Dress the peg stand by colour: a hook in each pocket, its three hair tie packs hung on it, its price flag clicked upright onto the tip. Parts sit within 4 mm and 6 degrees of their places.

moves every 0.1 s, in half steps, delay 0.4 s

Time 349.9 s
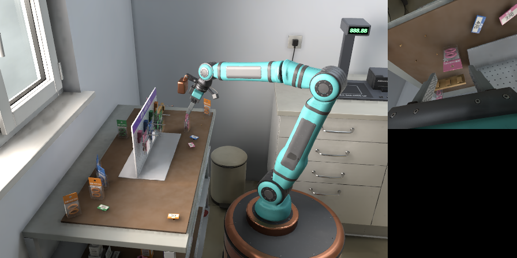C529 R494707681459591511476500403070

hold
R498508500
hold
hold
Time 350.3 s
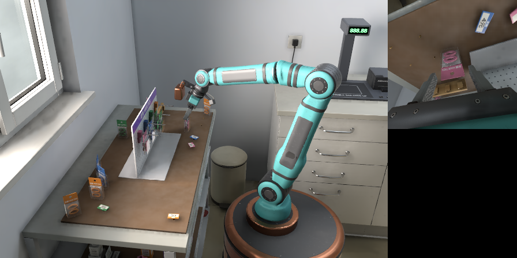C529 R490716682460591511476500403070

R502498500500500502477
hold
hold
hold
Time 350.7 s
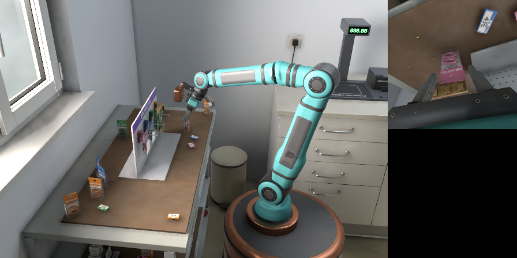C529 R490718682460591511476500403070

hold
hold
hold
hold
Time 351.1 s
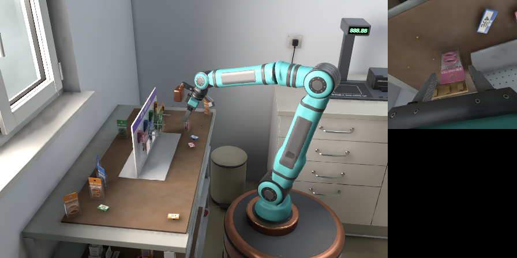C529 R490717682459591511476500403070

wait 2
R500482500
R501464498
R500438492500500498500
R501420481
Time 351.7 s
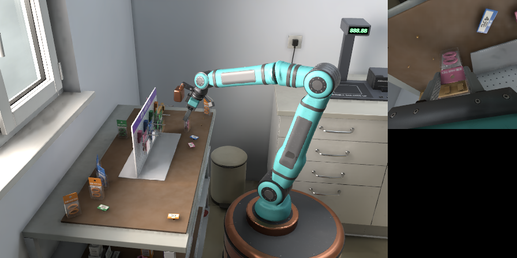C529 R490718682459591511476500403049

R496420452
R494430419501500496500
R489448383501498496500
R487462361499496494500
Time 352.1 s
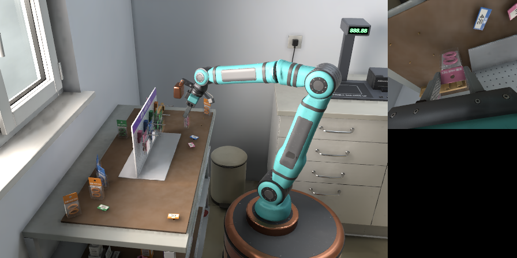C529 R490711681460591511476500403049

R485472349497494495500
R484478345497492495500
R483484342497492495500
R483486342497492495500
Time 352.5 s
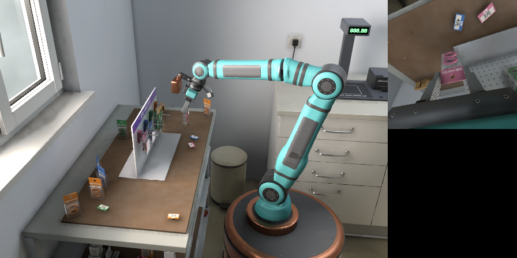C529 R488700667462592511476502403049

R482488342495492495500
R482488342495492497500
R481490341
R477488342498494498500
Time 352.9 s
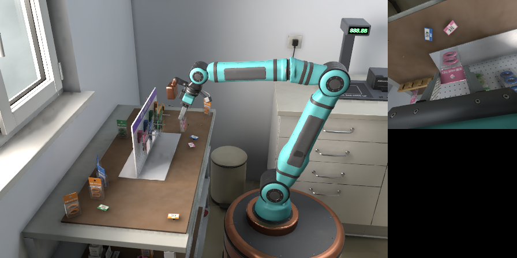C529 R485697645464593509479502402049

R470488349498494502500
R462488360499494504500
R459488381499496508500
R461490403500498510500
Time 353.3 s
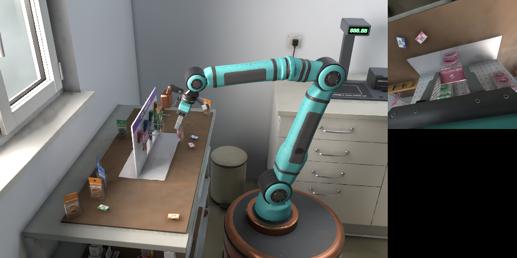C529 R482695615466594507483501401049

R465492430500500512500
R475494453499500510500
R486496476
R495496491
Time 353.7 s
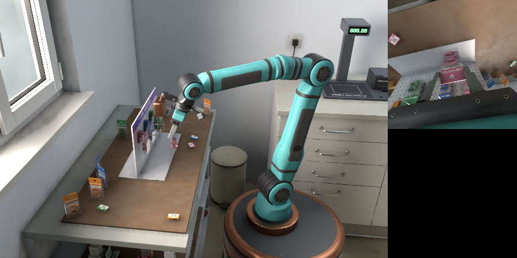C529 R475693592464593506486501401049

hold
hold
hold
hold
